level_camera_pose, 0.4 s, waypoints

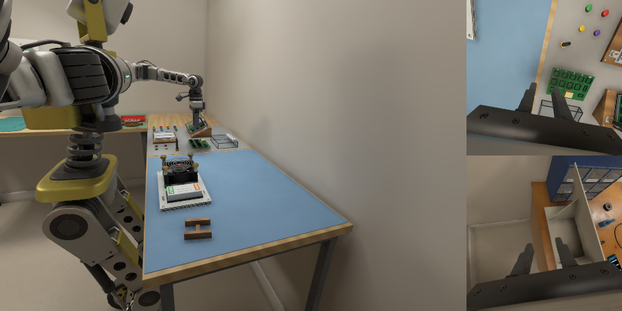R -130 148 -47, -9 83 -55, -89 -32 -33, 44. L -182 247 1073, 0 100 0, -35 0 94, 31. Base. Camera 399, 2 36 93, 100 -5 0
R467537238491583445411468467044 L455562518500600500465500594031 B500500500

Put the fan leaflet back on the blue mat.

R444536230479578441417454469044
